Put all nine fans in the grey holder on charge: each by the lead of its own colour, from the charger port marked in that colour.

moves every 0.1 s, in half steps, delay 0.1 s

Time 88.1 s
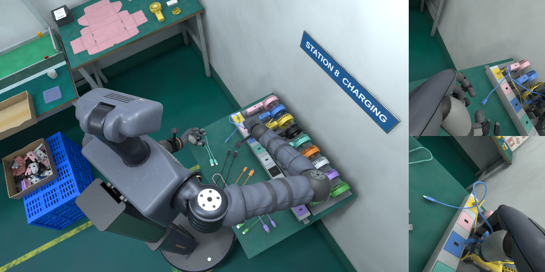C562 R517781392519598509458500591000t515538625i516556626m507545563r489543556l478542551e553700302 L463778386590542492506468405015t518474606i517432608m507457574r490460565l478461560e342742371

hold
hold
hold
hold
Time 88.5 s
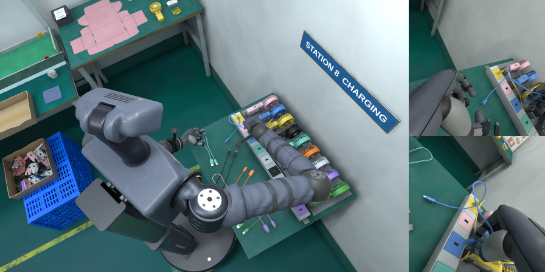C562 R517781392519598509458500591000t515538625i516556626m507545563r489543556l478542551e553700302 L463778386590542492506468405015t518474606i517432608m507457574r490460565l478461560e342742371

hold
hold
hold
hold
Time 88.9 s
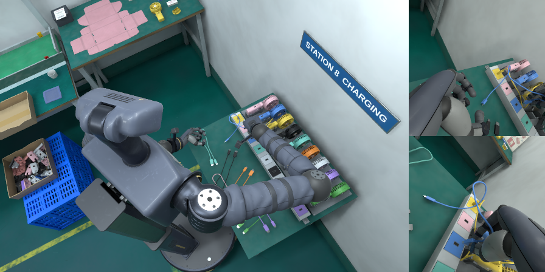C562 R517781392519598509458500591000t515538625i516556626m507545563r489543556l478542551e553700302 L463778386590542492506468405015t518474606i517432608m507457574r490460565l478461560e342742371

hold
hold
hold
R499514497501506503500
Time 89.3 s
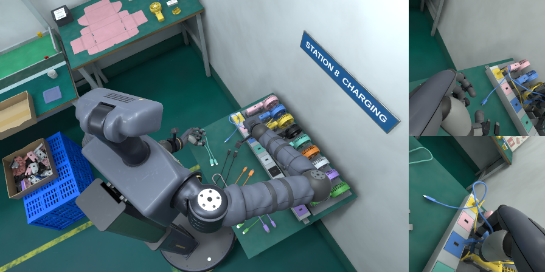C562 R517781392519598509458500591000t515538625i516556626m507545563r489543556l478542551e553700302 L463778386590542492506468405015t518474606i517432608m507457574r490460565l478461560e342742371

R499528497503512503500
R499530497503512503500
R498522499
R498512499500502500500
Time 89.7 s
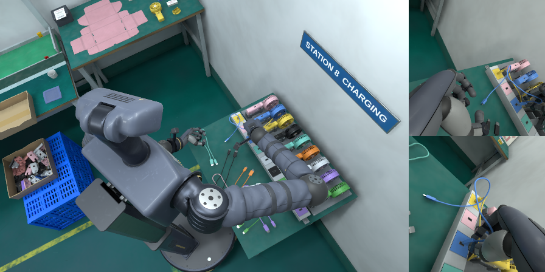C562 R517786392517598509464498593000t515538625i516556626m507545563r489543556l478542551e552705301 L463778386590542492506468405015t518474606i517432608m507457574r490460565l478461560e342742371

R500504500
hold
hold
hold
